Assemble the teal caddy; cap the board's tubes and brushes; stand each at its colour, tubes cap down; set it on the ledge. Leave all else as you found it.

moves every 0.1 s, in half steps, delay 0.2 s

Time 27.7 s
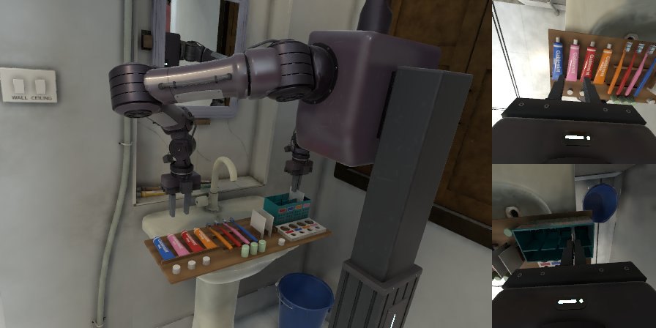C519 R561630562501600500583499556003e622521558 L458623480500600500581500558036e445523414

R500512500500500500516
hold
hold
hold
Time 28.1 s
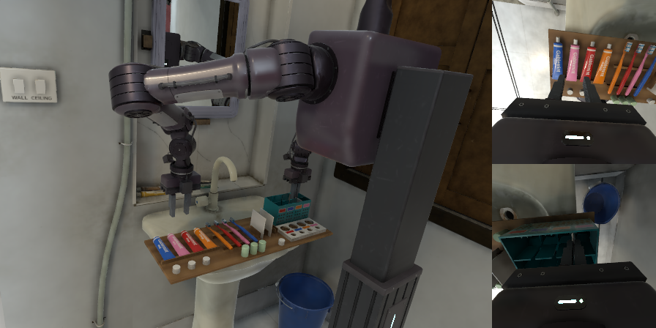C519 R561635562501600501583499556003e621523558 L458623480500600500581500558036e445523414

hold
hold
R502498496
hold
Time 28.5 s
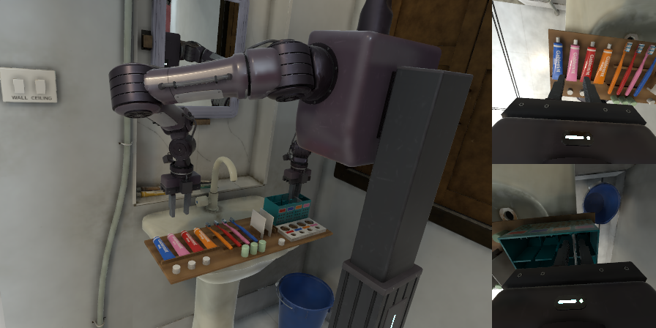C519 R560636562501600500582499557019e621523558 L458623480500600500581500558036e445523414

hold
hold
hold
hold
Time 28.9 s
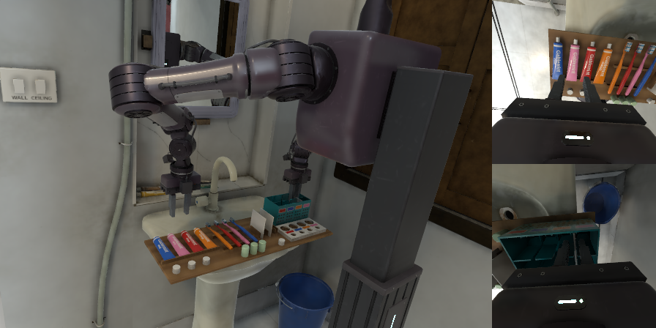C519 R561636562501600500582499557019e621523558 L458623480500600500581500558036e445523414

R502490499
R500478497
R491464487
R480454473
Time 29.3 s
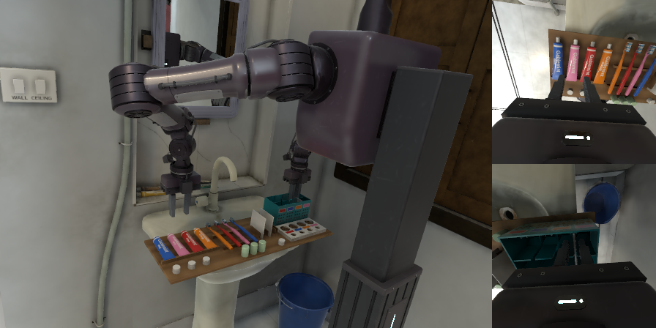C519 R561635562501600500582499557019e622522558 L458623480500600500581500558036e445523414

R461454454e473486507
R445462436e452492508
R436474423500500500500
R432484418
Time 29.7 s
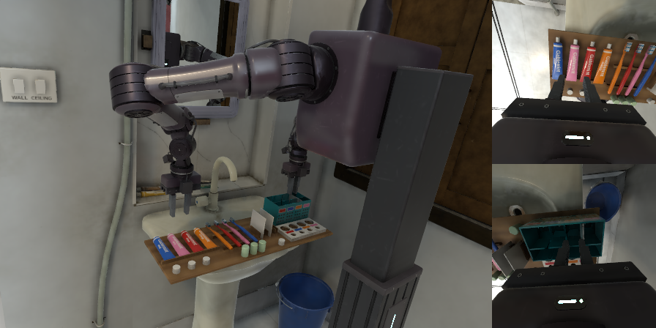C519 R554625554501600501582499557019e617519559 L458623480500600500581500558036e445523414

R431494417
R432500418
R437512425
R447520435
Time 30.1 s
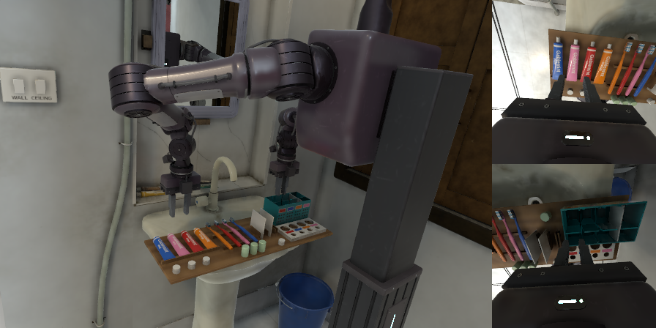C519 R539623536501600501583499556019e600524558 L458623480500600500581500558036e445523414

R464520454
R481516474
R493510490
hold
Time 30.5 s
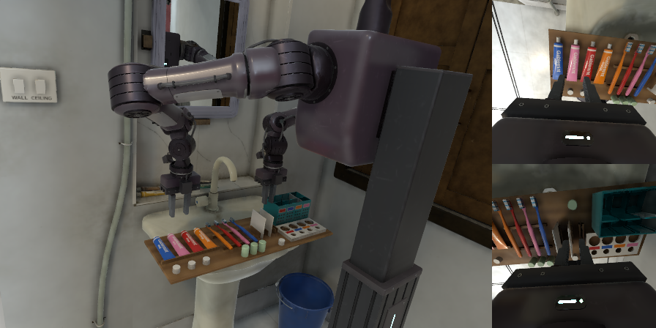C519 R529627524501600501583499556019e588529554 L458623480500600500581500558036e445523414

hold
hold
hold
hold
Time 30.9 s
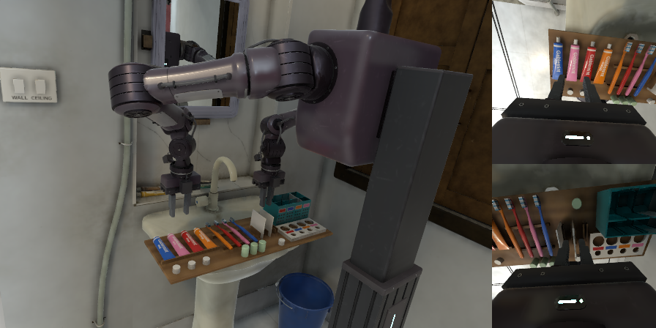C519 R528628523501600500583499556019e588529554 L458623480500600500581500558036e445523414

hold
R506498501
hold
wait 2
R503508498
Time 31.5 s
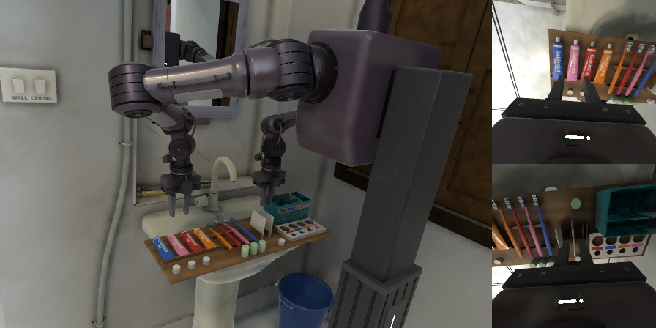C519 R529628523501600500583499556019e588529554 L458623480500600500581500558036e445523414

R505520496498502501500e496504498
R505532496
R503538498
R503530498
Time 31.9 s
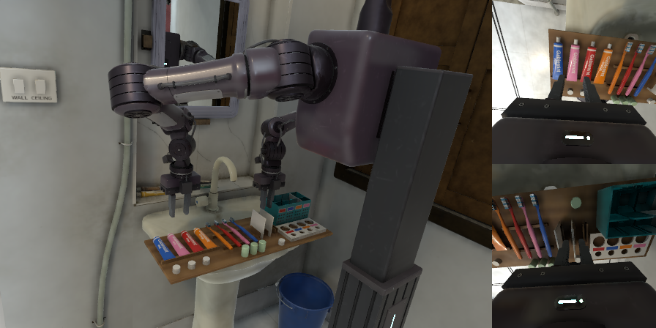C519 R529632523500600500583500556019e588530554 L458623480500600500581500558036e445523414

R503516498
R502506499
hold
hold
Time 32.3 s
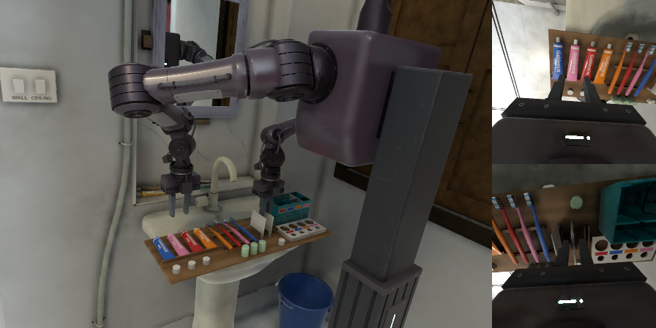C519 R529637523500600500583500556019e587533552 L458623480500600500581500558036e445523414

R503498500501500502481
hold
hold
hold
hold
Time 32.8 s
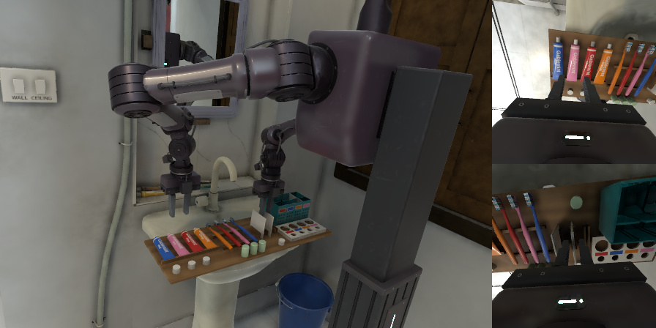C519 R529637523500600500583500556018e588533553 L458623480500600500581500558036e445523414

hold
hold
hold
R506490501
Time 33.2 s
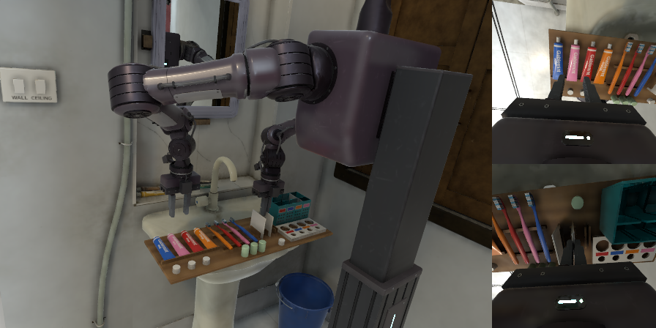C519 R529637522499600500583501556003e588533553 L458623480500600500581500558036e445523414

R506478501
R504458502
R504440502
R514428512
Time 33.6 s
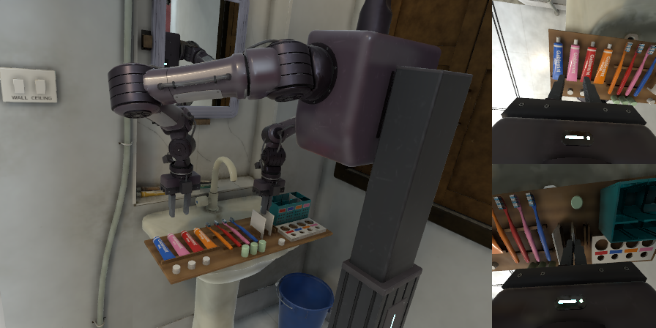C519 R529633523499600500583500556004e589530554 L458623480500600500581500558036e445523414

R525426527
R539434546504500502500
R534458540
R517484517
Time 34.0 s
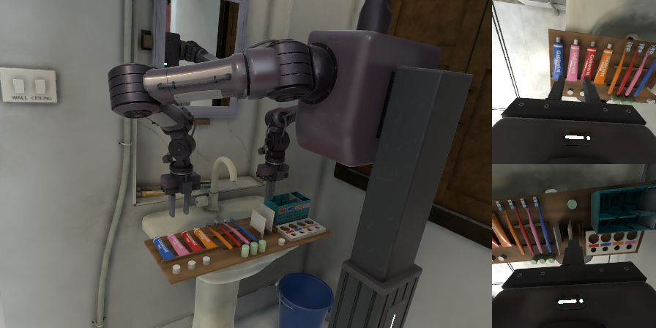C519 R532618527499600501583500556000e597522558 L458623480500600500581500558036e445523414

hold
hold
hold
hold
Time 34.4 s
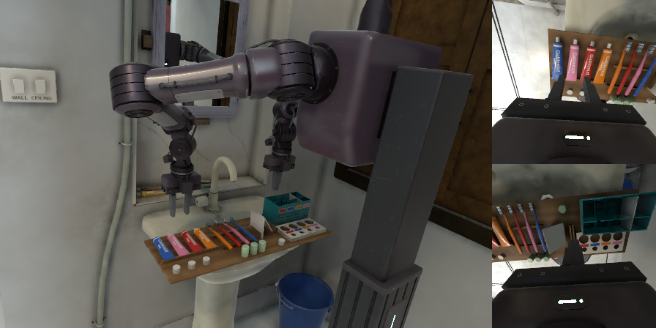C519 R536614531498600502583500556000e599520559 L458623480500600500581500558036e445523414

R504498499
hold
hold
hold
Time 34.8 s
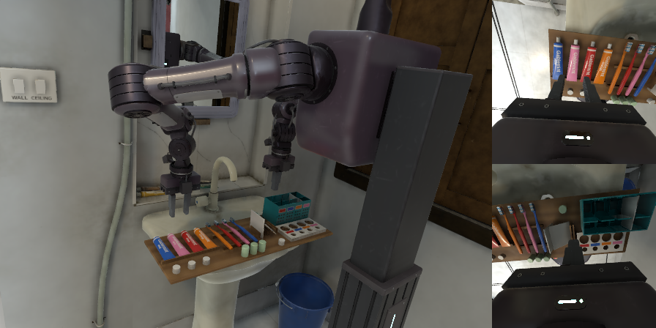C519 R536614531499600502583500556000e599520559 L458623480500600500581500558036e445523414

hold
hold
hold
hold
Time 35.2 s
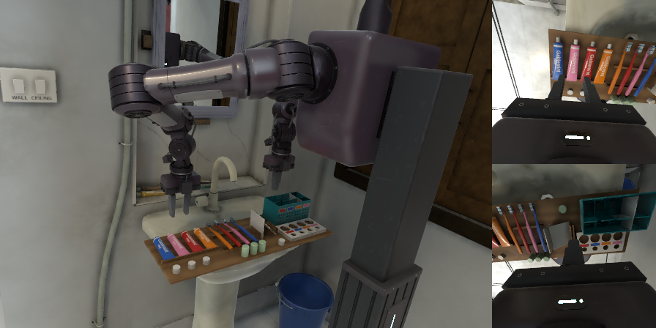C519 R536614531499600502583500556000e599520559 L458623480500600500581500558036e445523414

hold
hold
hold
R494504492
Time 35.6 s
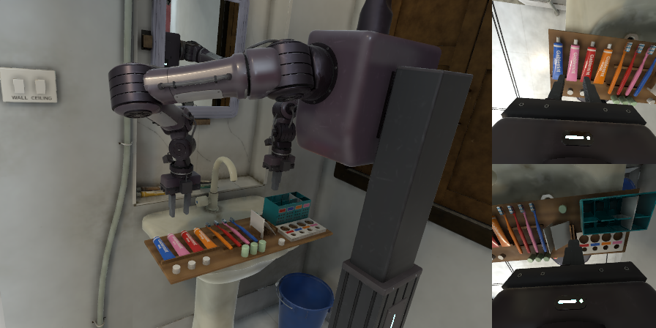C519 R536614531499600502583500556000e599520559 L458623480500600500581500558036e445523414

R484510482500500500519e466498495
R468518466499498498500
R454528457
R450538452497500500500
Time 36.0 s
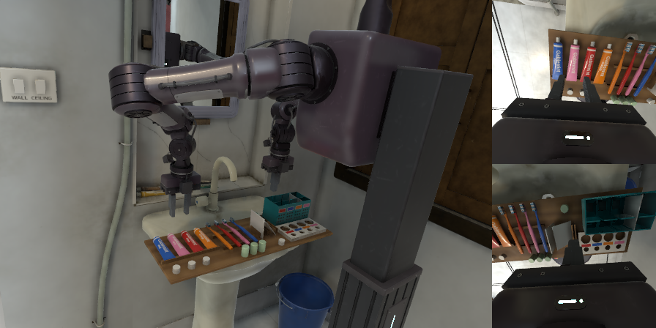C519 R533616529499600502583500556000e593521557 L458623480500600500581500558036e445523414

R456542458497500500500
R471534471
R485522483
R497510492
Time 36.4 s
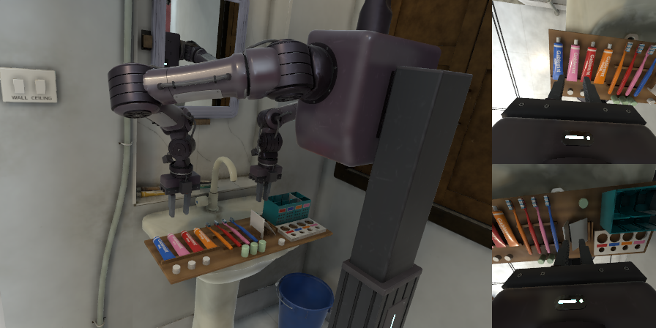C519 R522625519500600500583500556019e581527552 L458623480500600500581500558036e445523414

hold
hold
hold
hold
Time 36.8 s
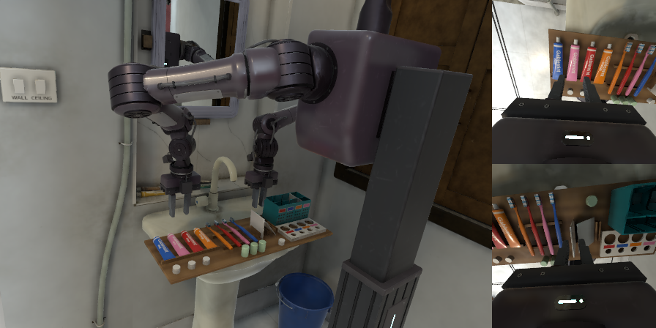C519 R521627518500600500583500556019e580528551 L458623480500600500581500558036e445523414

R502508499500502500500
R500518497500504500500
R499532496500504500500
R501538494500504500500
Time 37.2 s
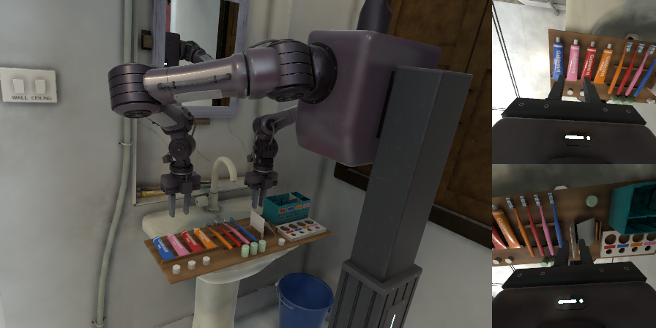C519 R521629517500600500583500555019e580530551 L458623480500600500581500558036e445523414

R500530497500504500500
R502516499
R503506500
hold
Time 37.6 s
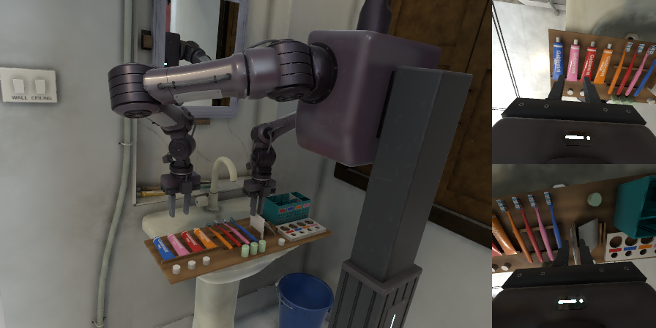C519 R520635517500600500585500553019e579533549 L458623480500600500581500558036e445523414

hold
R502498499500500500481
hold
hold
hold
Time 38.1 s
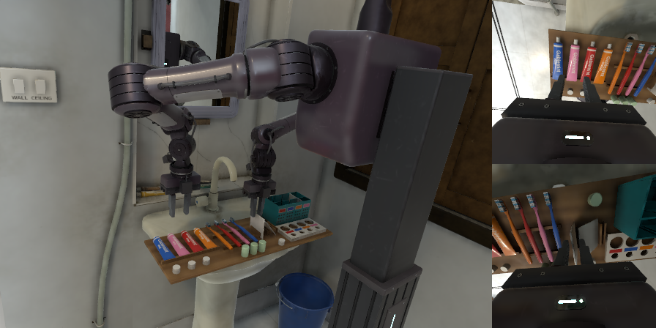C519 R520636517500600500585500553019e579533548 L458623480500600500581500558036e445523414

hold
hold
hold
hold
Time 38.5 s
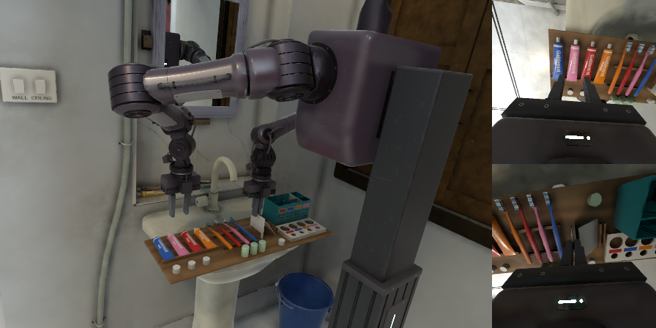C519 R521636517501600500584499554003e579533549 L458623480500600500581500558036e445523414

R500488497
R500474497
R499452498
R500434497
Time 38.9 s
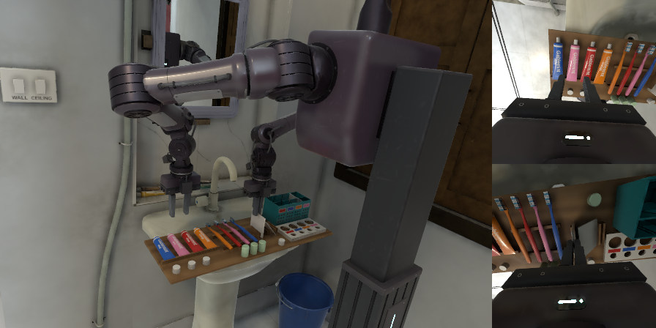C519 R521633517501600501584499554003e579532549 L458623480500600500581500558036e445523414

R502422499e503452518
R506418501e496432518
R510412510e499414518
R521412522500500500500e514408519
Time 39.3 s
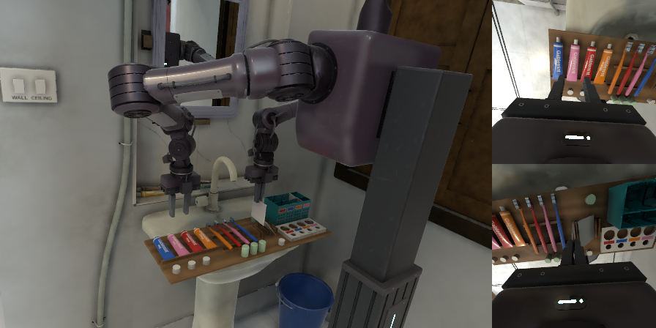C519 R521617517500600500585500553003e579522553 L458623480500600500581500558036e445523414

R540420540501498502500e542414524
R557434557504498502500e569436523
R572458574505498504500e594462523
R578482582508498504500e599480517
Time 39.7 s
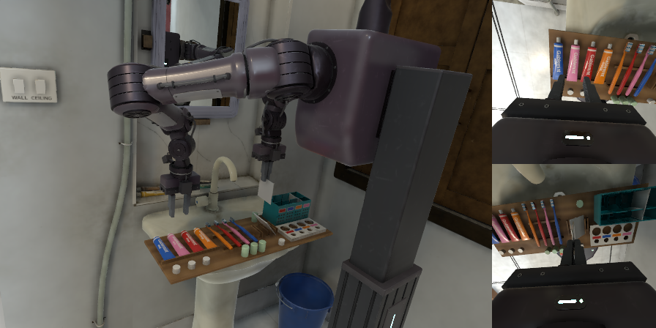C519 R528600526499600502584500554003e589504558 L458623480500600500581500558036e445523414

R577506585508498504500e599494509
R575526582508496504500e598510502
R566542573508496504500e585524497
R555552561508498504500
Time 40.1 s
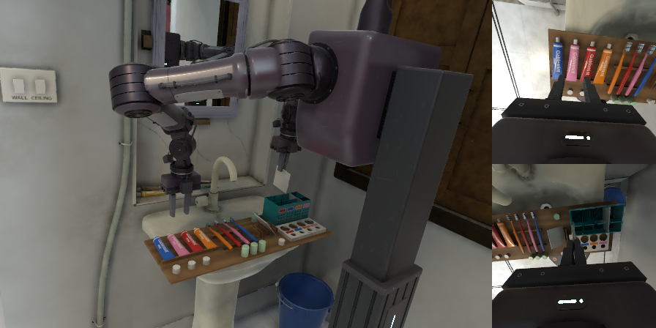C519 R544601544495600507583500556003e612502561 L458623480500600500581500558036e445523414

R538546539507498502500
R521534519
R508516507501500502500
R503504500501500502500
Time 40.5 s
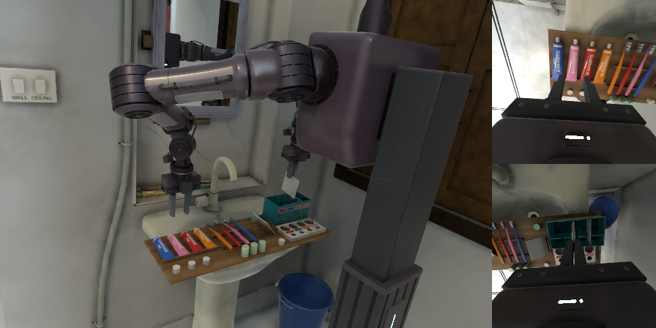C519 R553610554493599511582500557003e622507560 L458623480500600500581500558036e445523414

hold
hold
hold
hold
